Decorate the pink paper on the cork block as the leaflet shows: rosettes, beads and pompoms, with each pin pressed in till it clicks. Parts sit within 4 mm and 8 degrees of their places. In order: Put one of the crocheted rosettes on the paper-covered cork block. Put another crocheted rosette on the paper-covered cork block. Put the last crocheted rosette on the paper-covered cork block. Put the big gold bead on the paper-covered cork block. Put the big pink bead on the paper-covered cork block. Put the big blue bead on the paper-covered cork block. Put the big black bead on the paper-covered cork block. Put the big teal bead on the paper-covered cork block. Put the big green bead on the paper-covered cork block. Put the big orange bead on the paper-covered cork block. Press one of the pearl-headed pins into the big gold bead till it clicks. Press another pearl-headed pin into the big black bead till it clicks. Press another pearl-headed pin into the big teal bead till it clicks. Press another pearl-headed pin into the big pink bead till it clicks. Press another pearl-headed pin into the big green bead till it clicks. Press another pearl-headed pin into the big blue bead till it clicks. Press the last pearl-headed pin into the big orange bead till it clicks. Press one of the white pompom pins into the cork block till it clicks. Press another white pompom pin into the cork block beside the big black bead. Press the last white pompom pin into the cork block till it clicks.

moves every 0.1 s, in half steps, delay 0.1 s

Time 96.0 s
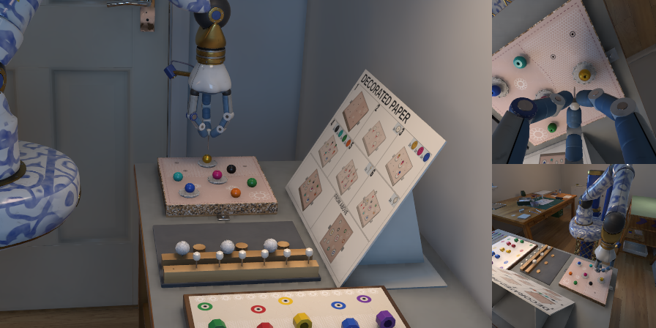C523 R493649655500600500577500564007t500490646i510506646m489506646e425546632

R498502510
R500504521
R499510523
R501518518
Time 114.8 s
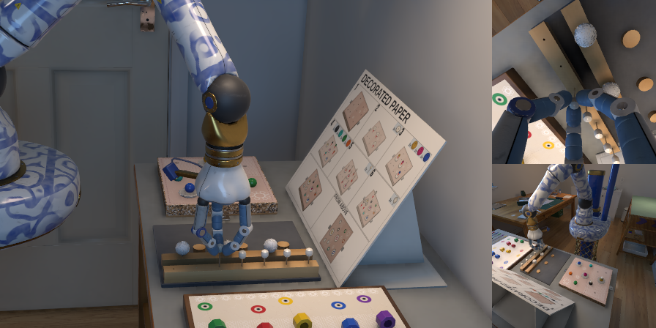C523 R502658546500600500576500565007t500489646i510505646m490506646e455541585

R490446540e458470527
R484466568e457476539
R478486591e456478544
R473498605e456480544
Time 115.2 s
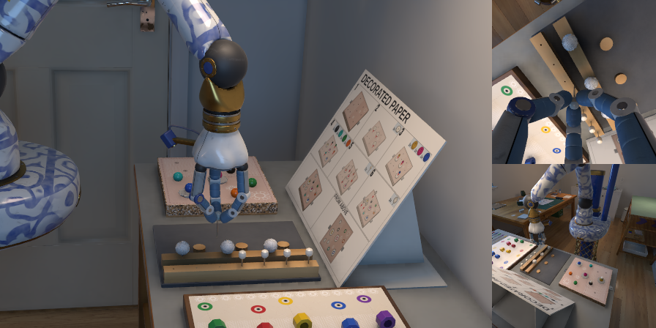C523 R500647554501600500576500565007t500489646i510505646m490506646e446535590

R472500613e455484542
R472500613e455486542
R473500610e457490539
R473500610e459492538
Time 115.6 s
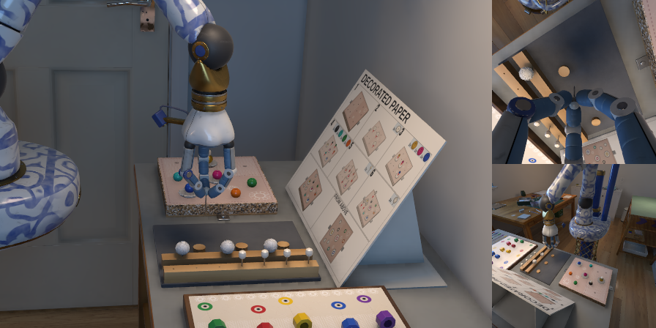C523 R494647577501600499576500564007t500489646i510505646m490506646e436531599

R473500610e461496537
R473500610e463498536
R473500610e464502535
R474498612e465504537
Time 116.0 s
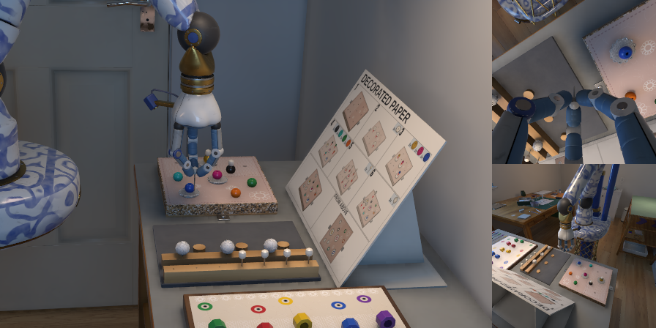C523 R488647600501600499577500564007t500489646i510505646m490506646e427530608

R474498612e468508538
R474500607e471510536
R474500600e475512534
R479500584e479510529
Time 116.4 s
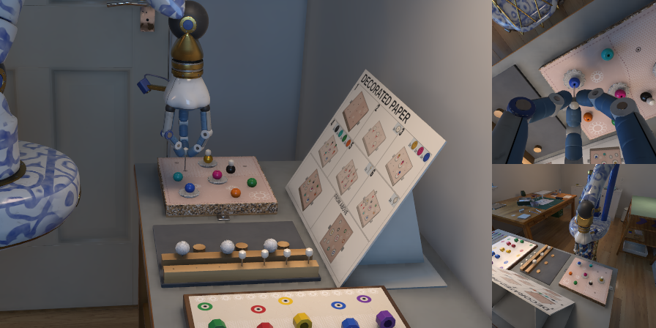C523 R483647624500600499577500564007t500489646i510505646m490506646e420532616

R487500557e488508520
R494502531e494506510
hold
hold
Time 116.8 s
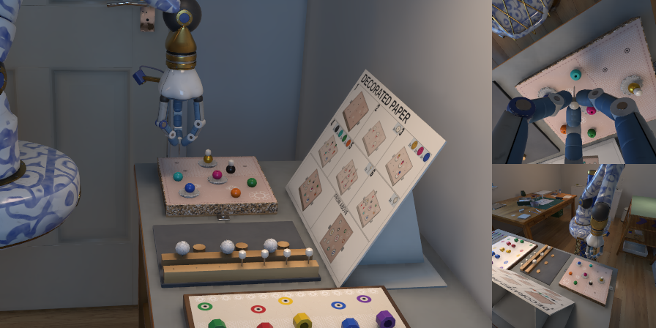C523 R479647637500600499576500564007t500489646i510505646m490506646e417534621

hold
hold
R500512500
R500524500499500498500
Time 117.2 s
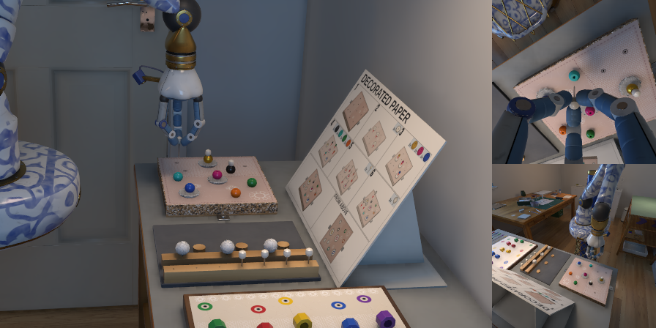C523 R479647637500600500576500565007t500489646i510505646m490506646e417534621

R500530500
R497528499
R499524498
R500520500
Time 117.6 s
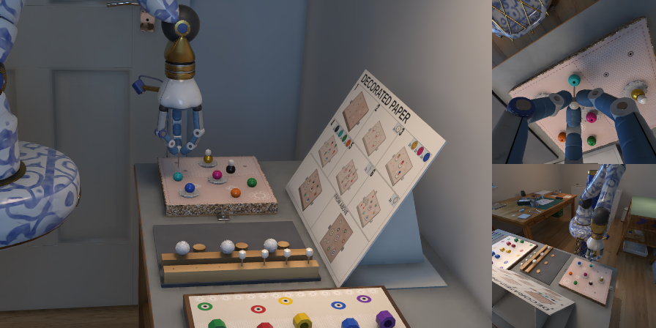C523 R479653637501600499576500564007t500489646i510505646m490506646e419536623

R500520500
R500522500
R500522500
R500524500
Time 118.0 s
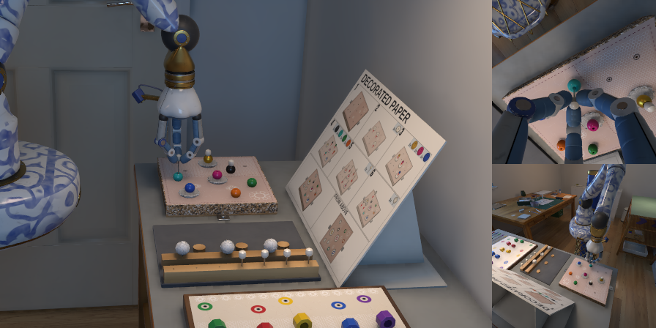C523 R479657637501600499576500564007t500489646i510505646m490506646e421538625

R500528500
R500530500
R500532500
R500530500
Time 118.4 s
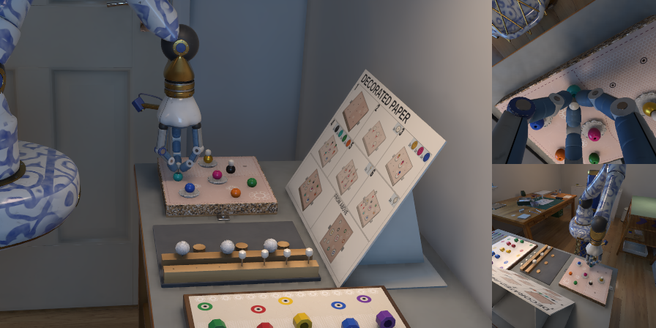C523 R479662637501600500576499564007t500489646i510505646m490505646e423540626

R500520500
hold
hold
R500506500
R500500500t500510495i487493492m514492492
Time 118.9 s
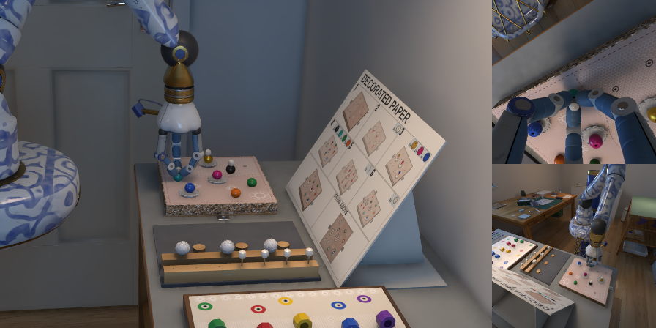C523 R479664637501600500576499564006t500489645i510505645m490505646e424541627

R500500500t500503499i495497498m505497498e496502505
Rt500499500i500500499m500500499
Ri501500500m499500500
Rt500498499i501501499m499501499
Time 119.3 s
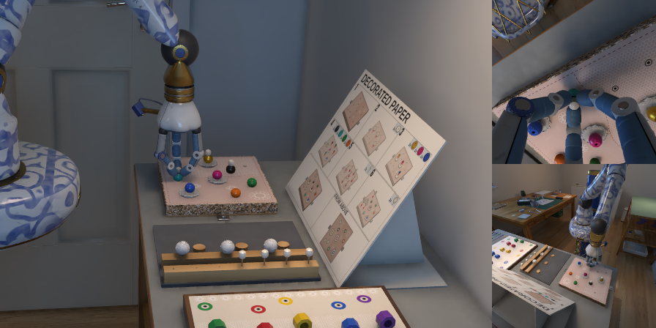C523 R479664637501600499576499564009t500488646i511506646m489506646e424541627

hold
R500498500t500498500i501501500m499501500
R500486500t500498500i502501500m498501500
R499472498
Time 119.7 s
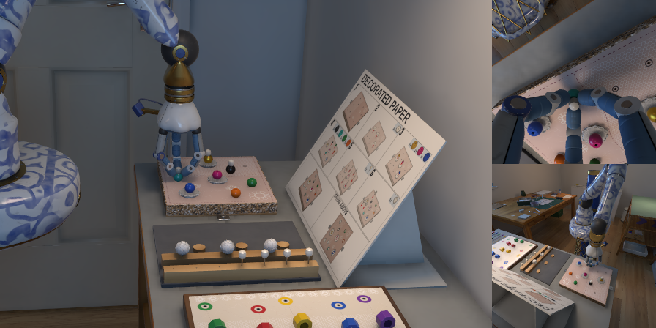C523 R479664637501600499576500564013t500486645i513507645m487507646e424541627

R502462495m498501500
R504458486t500498501i502501501m498501501
R513466461t500498501i502501501m498501501
R525478432t500498501i502502501
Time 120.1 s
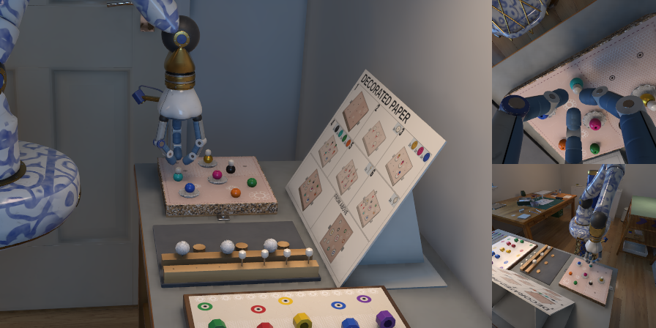C523 R479656635501600500576499565017t500484646i514508646m485508646e421537624

R533488410e528488467
R536494399m499501500e534492466
R536498394t500499500e539496463
R538500393500498500500e543498461
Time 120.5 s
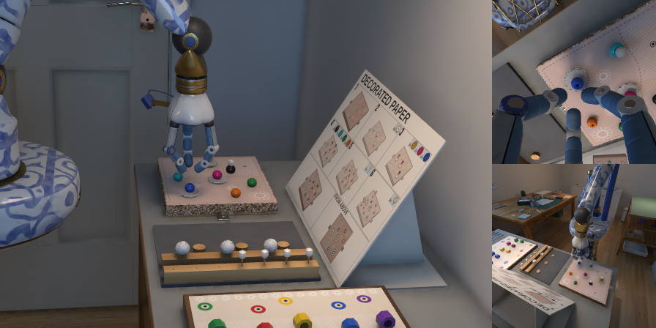C523 R487653616501600500576499565020t500482646i516509646m484509647e426534616

R538498393e544502463
R538498393
R538500393
R538500393
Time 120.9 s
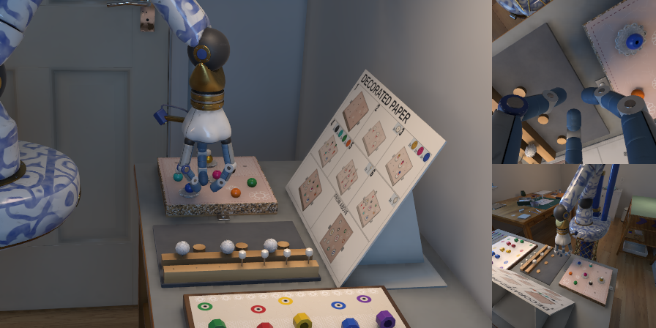C523 R495653593501600500576499565021t500482646i516509646m484509647e435534608

R539500395
R538500393e549518460
R536500394500500500500e548522458
R536502397
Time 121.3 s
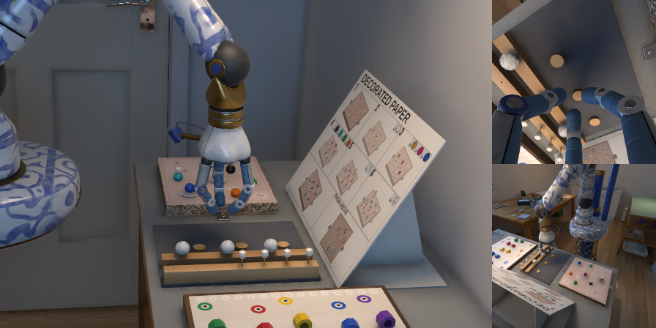C523 R503653570500600500576499565021t500482646i516509646m484509647e446537598

R536504401
R532508412
R522512436
R513514461
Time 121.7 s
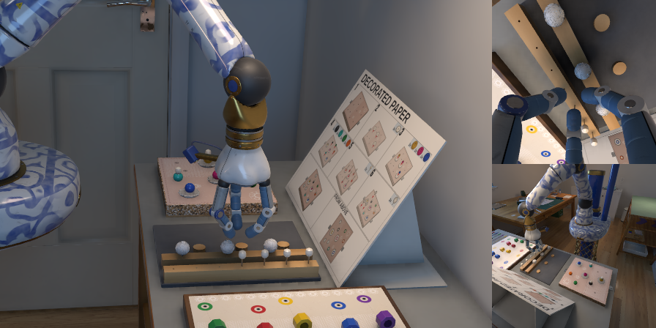C523 R510655551500600501576500565021t500482646i516509646m484509647e455542588

R505508484
hold
hold
hold
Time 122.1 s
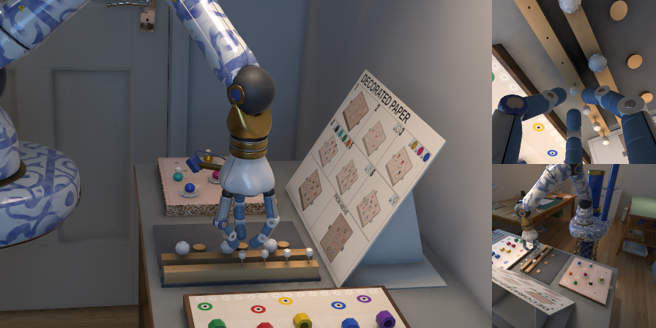C523 R511656547500600500576499565021t500482646i516509646m484509647e458545585

hold
R500506500
R500514500
R500522500
R500526500
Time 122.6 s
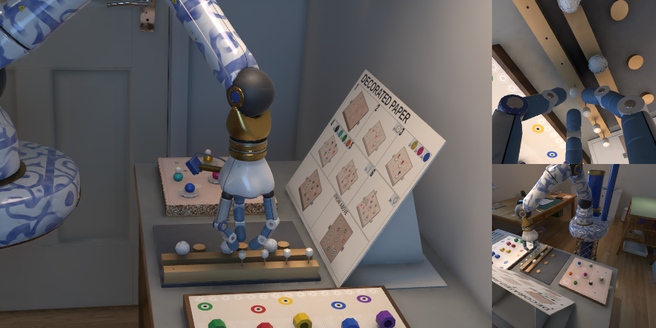C523 R511658547501600500576499565021t500482646i516509646m484509647e459545585

R500522500
R500516500
R500508500
Re504506507
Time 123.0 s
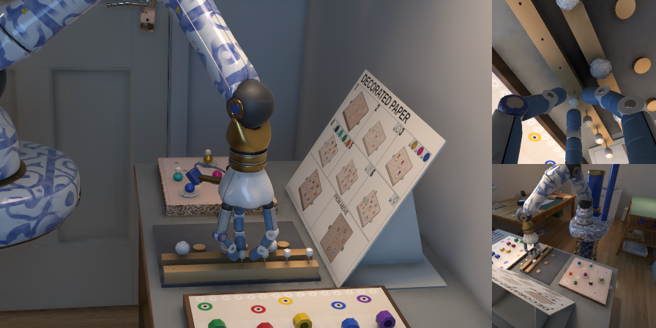C523 R512662547501600500576499565021t500482646i516509646m484509647e461547584

R500500500
Rt500504500i496498500m504498500
hold
Rt500504500i496498500m504498500
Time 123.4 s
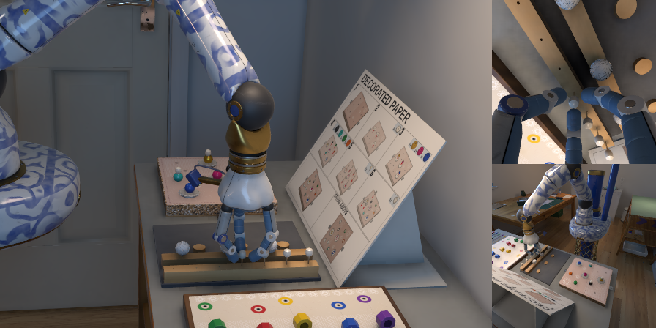C523 R512663547501600500576499565020t500482646i516509646m484509647e461548585

Rt500504500i496497500m504497500
Rt500504500i496497500m504497500
Rt500504500i496497500m504497500
Rt500502499i496498498m504498498
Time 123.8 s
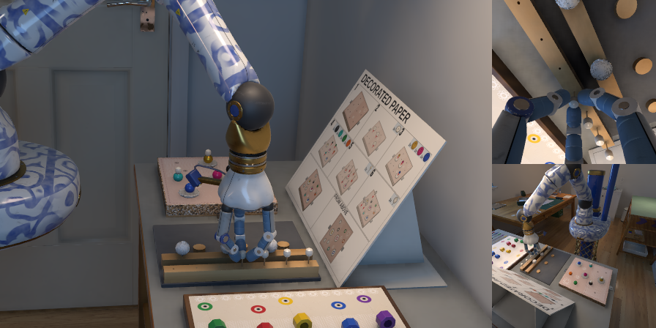C523 R512663547501600500576499565010t500487647i511507647m488506647e461548585

Rt500508496i489494493m511494493
Rt500513492i483490488m518490488
Rt500515491i482489487m519490487
Rt500514492m518490488
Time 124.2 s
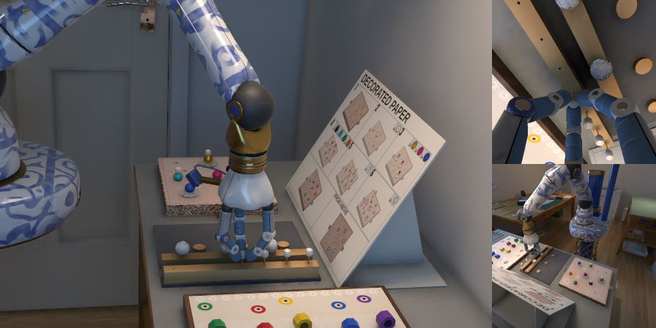C523 R512663547501600500576499565008t500488646i510506646m490506646e461548585

hold
R500492500
R500480500i483490489
R500462500
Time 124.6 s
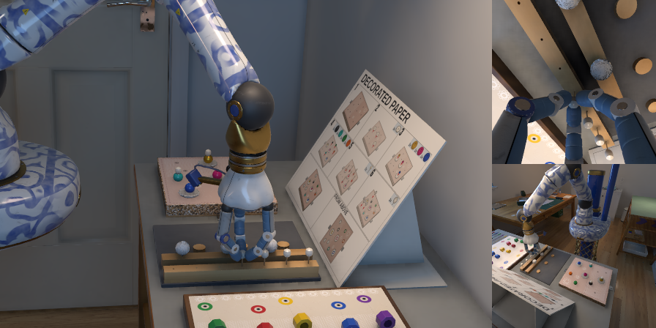C523 R512662547501600500576499565007t500488646i510506646m490506646e461548585

R498442501
R497436511
R494442531
R491462559
